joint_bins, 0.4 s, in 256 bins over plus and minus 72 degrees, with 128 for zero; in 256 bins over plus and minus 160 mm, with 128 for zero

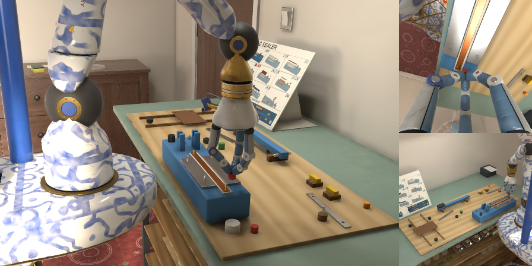R joints 15 6 -10 130 1 44 -15, 355 -131 121, 1 0 -100, 98 -18 1, 2, tips 0 -10 145, 8 5 144, -7 3 145. Torso joints 526. Base. Camera 13 -872 470, 32 89 -32, 94 -33 2

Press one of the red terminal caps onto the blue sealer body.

130 126 127 131 129 127 125 0 128 128 128 128 128 128 128 128 128 128 128 128 128
